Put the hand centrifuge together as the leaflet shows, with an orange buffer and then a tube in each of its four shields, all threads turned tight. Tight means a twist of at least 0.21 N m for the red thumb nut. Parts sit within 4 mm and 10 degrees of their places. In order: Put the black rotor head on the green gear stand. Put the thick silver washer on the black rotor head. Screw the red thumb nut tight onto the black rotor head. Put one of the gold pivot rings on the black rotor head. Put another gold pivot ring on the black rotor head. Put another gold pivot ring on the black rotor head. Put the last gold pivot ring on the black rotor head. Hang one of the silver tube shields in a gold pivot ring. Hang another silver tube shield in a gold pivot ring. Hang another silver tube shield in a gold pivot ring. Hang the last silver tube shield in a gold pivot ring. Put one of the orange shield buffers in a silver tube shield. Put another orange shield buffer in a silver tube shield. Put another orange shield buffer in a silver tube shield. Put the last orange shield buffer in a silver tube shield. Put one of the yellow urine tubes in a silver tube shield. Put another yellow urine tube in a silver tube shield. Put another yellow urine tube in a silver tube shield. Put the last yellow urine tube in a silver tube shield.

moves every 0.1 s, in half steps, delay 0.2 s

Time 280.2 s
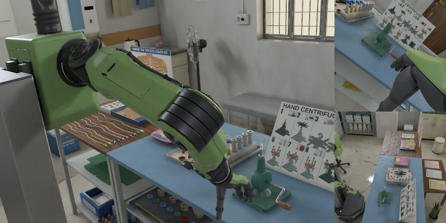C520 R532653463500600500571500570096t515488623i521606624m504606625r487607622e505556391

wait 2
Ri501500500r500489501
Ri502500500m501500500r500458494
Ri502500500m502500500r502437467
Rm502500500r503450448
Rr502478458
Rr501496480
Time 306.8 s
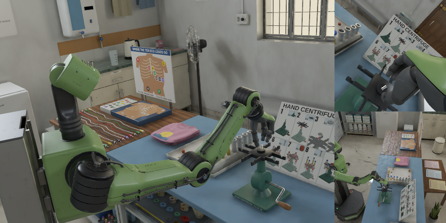C520 R573639538501600499572500569038t515521624i524573625m506573626r490540563e508635489

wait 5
Ri499502501m500499499
Rt500493501i498510502m500490495
Rt500481501i495521501m499475477
Rt500472500i493526499m500474462
Rt501475498i494522497m501483459
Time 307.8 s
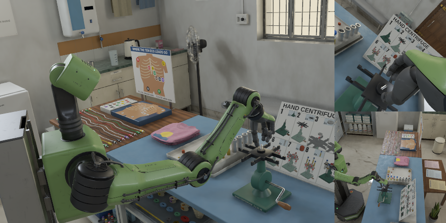C520 R573639538501600499572500569041t515517625i522580627m506566622r490540566e508635489

Ri496512497m501494476
Rm500500488
Rt500498499m500500495
hold
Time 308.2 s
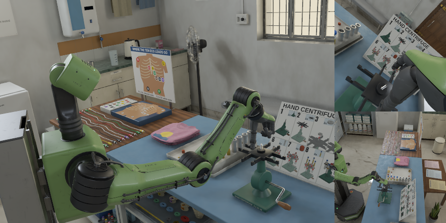C520 R573639538501600499572500569069t515490624i516605624m506543579r490540566e508635489

B500500503
B500500512
B500500526
R500500503 B500500541
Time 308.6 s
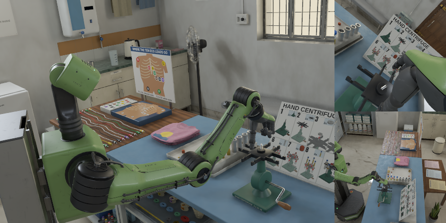C520 R572639538501600499572500569072t515488623i515606624m506543574r490540566e508635489

B500500553
R499500504 B500500563
B500500571
B500500576
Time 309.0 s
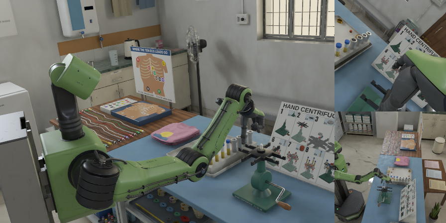C520 R565639554501600499565500576072t515488623i515606624m506543574r490540566e506635499

B500500579
B500500579
B500500577
B500500572
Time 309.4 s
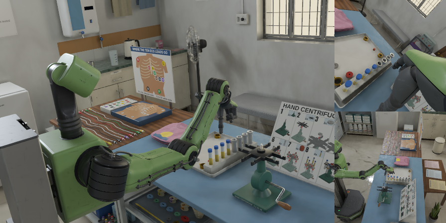C520 R545640585501600500547500588072t515488623i515606624m506543574r490540566e498635519

B500500564
B500500554
B500500542
R501500499 B500500529
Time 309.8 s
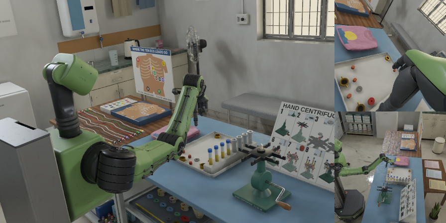C520 R516639613502600500526500597072t515488623i515606624m506543574r490540566e485635538

B500500514
R503500497
hold
hold
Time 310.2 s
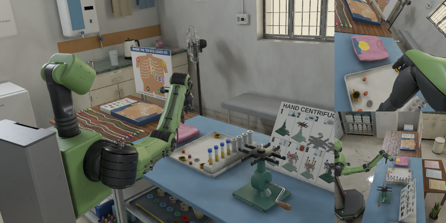C520 R506639620502600500519500598072t515488623i515606624m506543574r490540566e481635542

hold
hold
R500500500
hold
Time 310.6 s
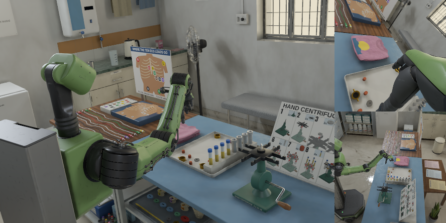C520 R507639619502600500519500598072t515488623i515606624m506543574r490540566e482635542

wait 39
R507524501499502501500t500510501i500496501
R514550502t500516501i500489502
R524586503497504503500t500516496i500489501
R530606503497506503500t500514489i500487495
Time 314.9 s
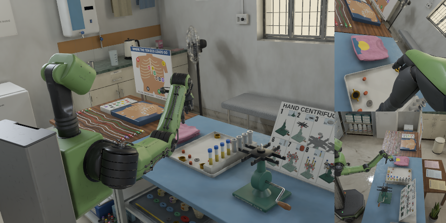C520 R507641619501600500520500598069t515490623i515605624m506543574r490540566e482636542

R533620503499508501500t501513484i500489491
R533624500500508500500t501511487i501487483
R531622498503508500500i501489487
R529612494503508500500i501490492
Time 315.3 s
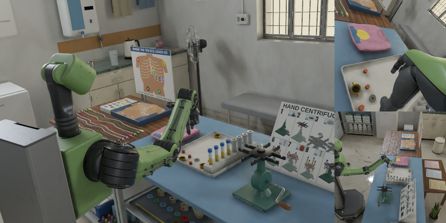C520 R513661620499600498523502597039t516512614i515586621m506543574r490540566e483645538

R524588495501506499500t500505499i500497498
R515560495501504499500t500502500
R507530498t500503499i501497499m500500499
Rt500501500i500497500m500501500
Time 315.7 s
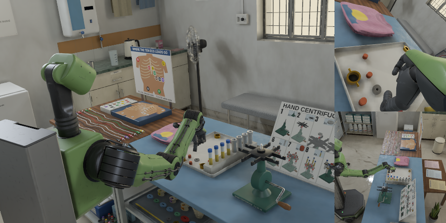C520 R519685619499600499528501596024t517520606i516574608m506543574r490540566e483656533

Ri500497500
Rt500506499i501494498m500500498r500501498
R500502500t500501500i500499500m500499500r500500501
R493518502501498499500i500502501m500500501r500500501
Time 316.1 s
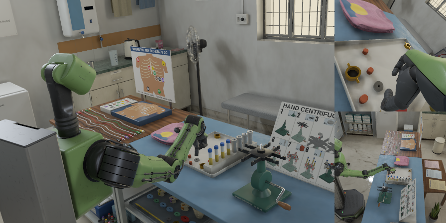C520 R519687619500600500529500596021t517522606i517571607m506544574r490540566e483657532

R485536505500496500500
R486542504
R494536503t500503500i500496500
R499534499t501505500i500495500
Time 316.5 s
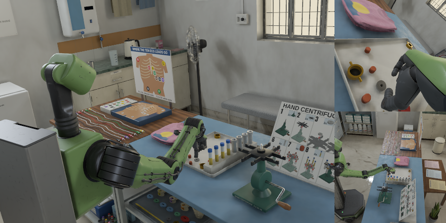C520 R517692620500600500527500596020t517523606i517572608m506544574r490540566e482658532

R500530500i501495500
R500518500i501495500
Ri500495500
R499502499t500497500i499500500
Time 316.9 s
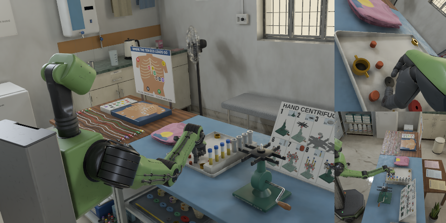C520 R517699620500600500527500596013t517527606i518567608m506544575r490540566e482660531

Rt500500499i500499499m500500499r500500499
Rt500502499i501498499m500500497r500500497
R500498500t500504499i501496499
R500486500m500500497r500500497
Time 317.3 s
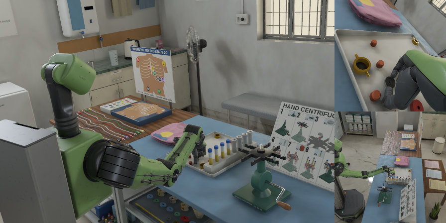C520 R517699620500600500527500596014t517526606i518565607m506544574r490540566e481660531

R501470501i500496499m500500497r500500497
R501462501m500500497
R500464500m500500497r500501497
R499480501m500500497
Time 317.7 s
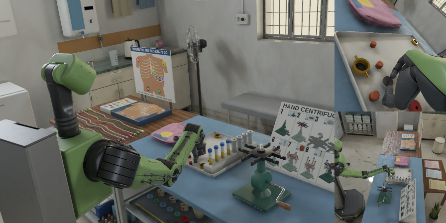C520 R517696620500600500527500596010t517528606i518563607m506544570r490540562e482659531

R499492501
Rt500502499i500496499
hold
R500494500
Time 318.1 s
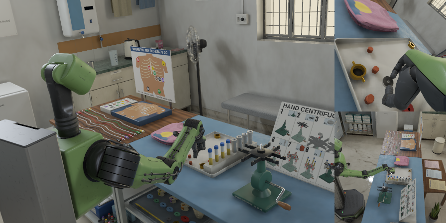C520 R517692620500600500527500596010t517529606i518563607m506544567r490541559e482658532

R500470500i501496498
R501440499501502501500
R503402494503506503500r500501499
R504376490503510506500t500502499m500500499
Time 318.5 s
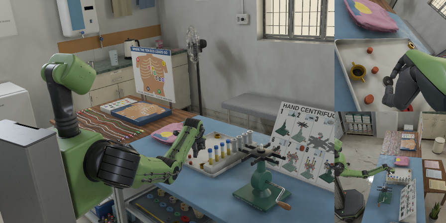C520 R517688620500600500527500596010t517529606i518563608m506544566r490541559e482657533

R505362486505514507500
R503362481506516508500i500495498r500500499
R503364479507516507500m500500499
R502370477509516505500i501495498
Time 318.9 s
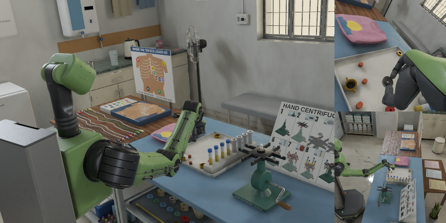C520 R518663618496600503535498594010t517529607i518563608m506544566r490542558e485649536

R501398482507514504500
R499430486506510503500
R501466493
R500486497
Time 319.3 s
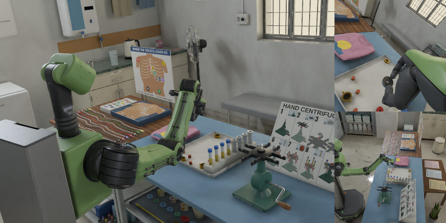C520 R518639614493599510545494589010t518529607i518563608m506544565r490542558e488640538

R500500500500500500500
hold
hold
B500500493
B500500480
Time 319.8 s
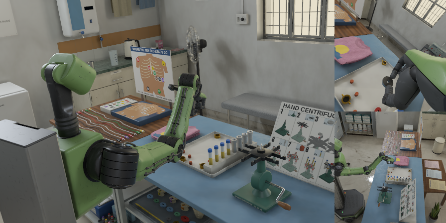C520 R518636613493599511546493589010t518529607i518563608m506544565r490542558e488640538

B500500464
R503498497 B500500450
B500500439
R501500499 B500500430
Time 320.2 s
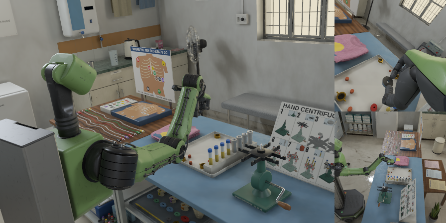C520 R527636606494599511552493585010t518529607i518563608m506544565r490542558e493640531

B500500425
R500500497 B500500422
B500500423
B500500426
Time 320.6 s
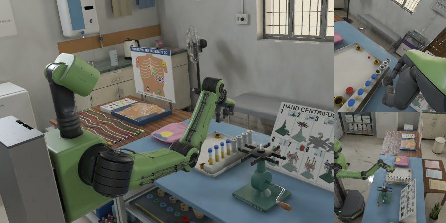C520 R551636580496599512568493573010t518529607i518563608m506544565r490542558e503640513

B500500433
B500500442
R500500503 B500500454
B500500468
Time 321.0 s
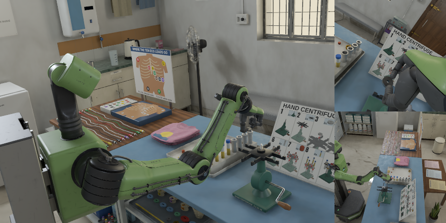C520 R570636549499599513581493558010t518529607i518563608m506544565r490542558e509640494

B500500483
R500498503
R499498504
hold
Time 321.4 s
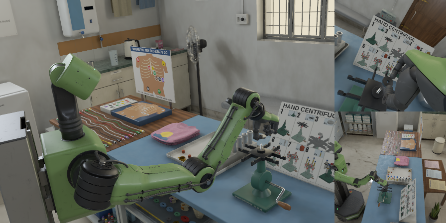C520 R575636536500599513586493551010t518529607i518563608m506544565r490542558e510640488

hold
hold
R500500500
R497504500
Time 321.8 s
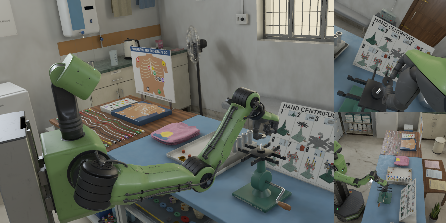C520 R575636536500599513585493552010t518529607i518563608m506544565r490542558e510640489

R496510502499500501500
R496512502
R496512502499498501500
R497510500
R497510500499500501500
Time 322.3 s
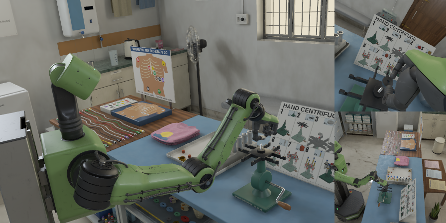C520 R574638537499599513585494552010t518529607i518563608m506544565r490542558e510641489

R499510499
R500512500499500501500
R500514500
R499514501
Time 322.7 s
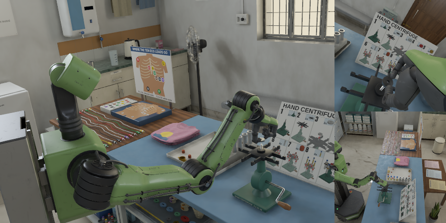C520 R574640537498599512585495552010t518529607i518563608m506544565r490542558e509642489

R499512501
R500510500500500500500
R500512500
R500514500
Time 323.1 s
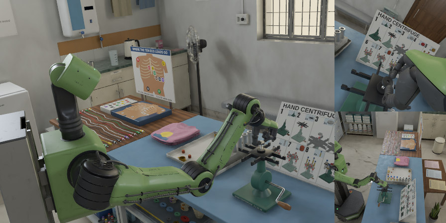C520 R574643537497599512585496553010t518529607i518563608m506544565r490542558e508644488

R500514500
R500512500
R500512500
R500510500
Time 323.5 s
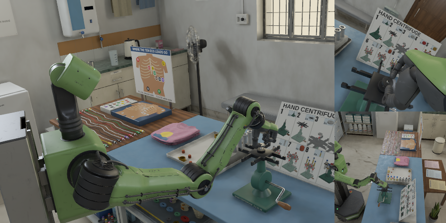C520 R574646537497599512585496553010t518529607i518563608m506544565r490542558e508646488

R500510500500498500500
R500512500
hold
R500504500500500500500
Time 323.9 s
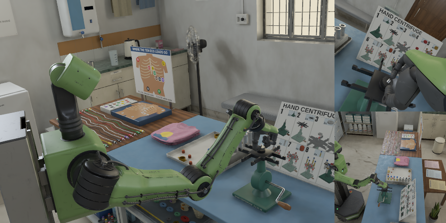C520 R574648537497599512585496553010t518529607i518563608m506544565r490542558e507647488

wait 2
Ri500497499
R500500500t500501500i500499500
Rt500499500i500501500
R500496500t500497500i500503500
R500484500t500495500i500504500
R500468500t499495500i499506500m500500503r500499503
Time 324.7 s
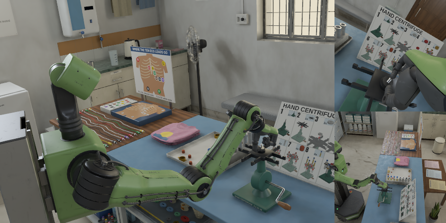C520 R574648537497599512584496553010t518529607i518563608m506544565r490542558e507647488

R499462501500502500500m500500506r500499505
R499464501m500500506r500499506
R500480500m500500506r500499505
R500492500
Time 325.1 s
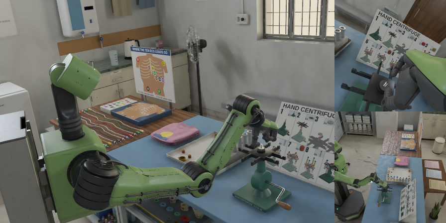C520 R574642537497599512585496553019t517523607i517570608m506544570r490541562e509643489

R500500500r500500502
Rm500500501r500500501
hold
Rt501498504i500504506m500500505
Rt501489513i501515515m499505523
Rt500476517i503527516m498522542
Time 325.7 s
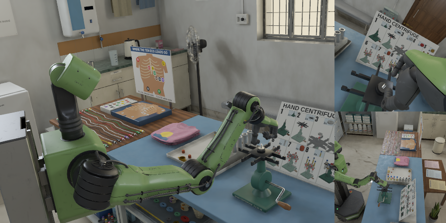C520 R574641537497599512585496553019t517523607i517570608m506544574r490540566e509642489

Rt499470511i506526509m498554543
Rt499477503i506518501m499551526
Rt498489500i504508499m503538508
Rt499495499m502517500
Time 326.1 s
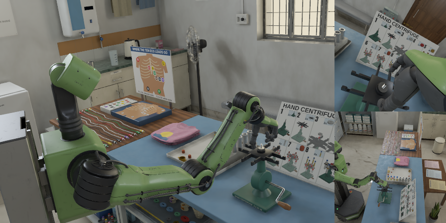C520 R574641537497599512585496553079t517496624i521600625m504580623r490540566e509642489

hold
hold
R500484500t499508501i500496501m500496500
R500472500500502500500t499517501i500488501m500488500
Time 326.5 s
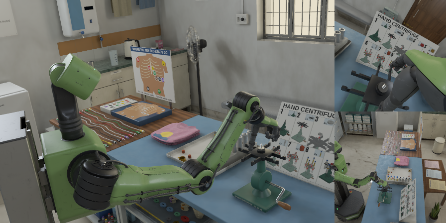C520 R574641537497599512585496553096t516488623i523606624m506605625r490540566e509642489

R500474500i500487501m500488500
Rt500512500i500489500m500488500
Rt500514500i500490500m500488500
Rt500514500i500490500m500488500
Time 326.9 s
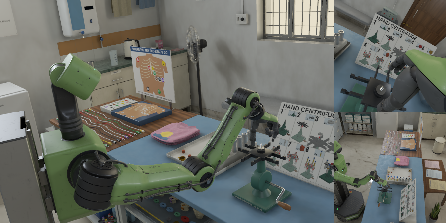C520 R574637537497599512585496552075t515504624i523593626m506594625r490540566e510639489

Rt500507500i500490500m500488500
Rt500503500i500490500m500490500
Rt500502500i500495500m500495500
Ri500496500m500497500 B500500501
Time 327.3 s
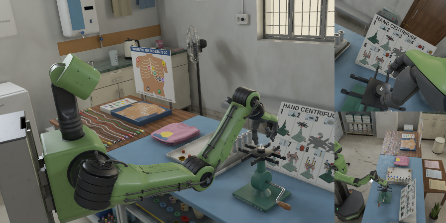C520 R574637537497599512585496552050t515517624i523582626m506581625r490540566e510639489

B500500508
Rt500499500 B500500520
Rt500501500 B500500534
R499500504 B500500546
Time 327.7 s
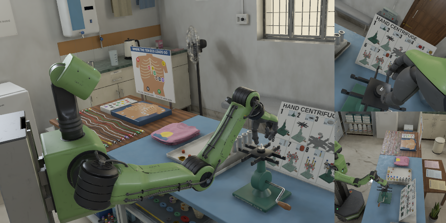C520 R573637539497599512585496553042t515518624i523575626m506575625r490540566e510639491

R499500504 B500500557
B500500567
R499500501 B500500574
B500500578
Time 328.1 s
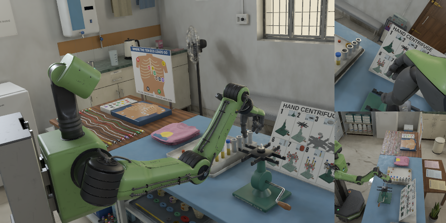C520 R562637561495599511577496564041t515519624i523575626m506575625r490540566e506639506

R499500501 B500500581
B500500582
B500500580
R499498501500500500500 B500500576
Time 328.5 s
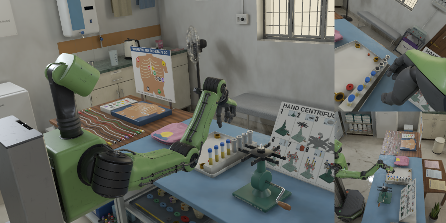C520 R542637589493599510563496578041t515519624i523575626m506575625r490540566e499639522

B500500569
R499500499 B500500561
R500500497 B500500551
R503500497 B500500540
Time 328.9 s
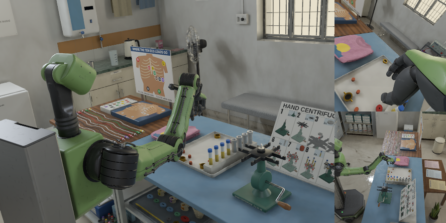C520 R511637617491599508542496591041t515519624i523575626m506575625r490540566e484639543

B500500526
B500500513
R503500497
hold
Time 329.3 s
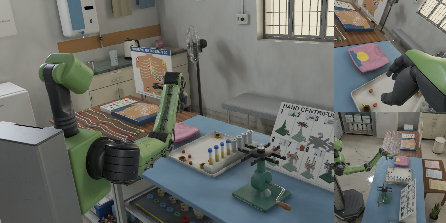C520 R496637626491599507533496594041t515519624i523575626m506575625r490540566e478639549

hold
hold
R518514492499502499500
R540530485496504496500
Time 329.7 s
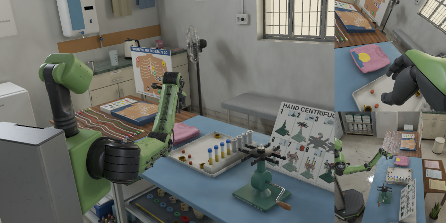C520 R496637626491599507533496594041t515519624i523575626m506575625r490540566e478639549

R567552474494506492500
R582564466492506490500
R591572459491508489500
R593572457492508488500
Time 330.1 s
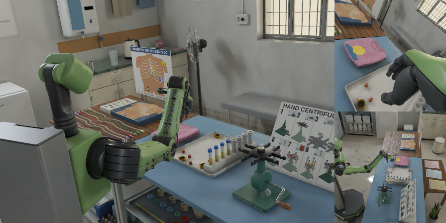C520 R508646621495600504536498593041t515519624i523575626m506575625r490540566e483645545

R594570456494508486500
R587566458494506486500
R566552466494504489500
R544536475495502493500
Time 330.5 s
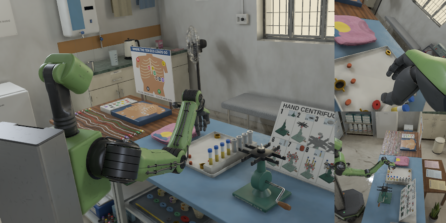C520 R527660613504600499541499591041t515519624i523575626m506575625r490540566e491654537

R525518487498502496500
R510506495
hold
hold
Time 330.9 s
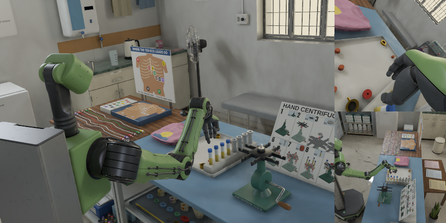C520 R533665609508600497542500591041t515519624i523575626m506575625r490540566e494656534

R501498499
hold
R501498499
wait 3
R496522502500498500500
R490546505
